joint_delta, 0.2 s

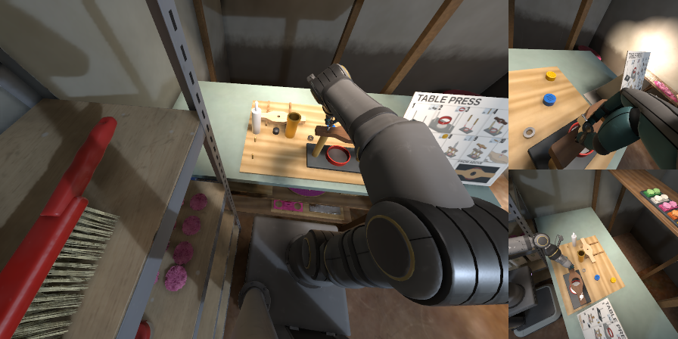R joints -2 -10 7 114 -39 61 99, 447 -32 1001, 24 7 -97, 34 -94 2, 5, tips 15 27 104, 14 51 105, 5 38 53. Torso joints 437. Base. Camera 6 167 1393, 51 6 -86, 12 -99 0

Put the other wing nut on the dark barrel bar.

R501503503515490489515495t500511497i501490497m500500500 B500500500
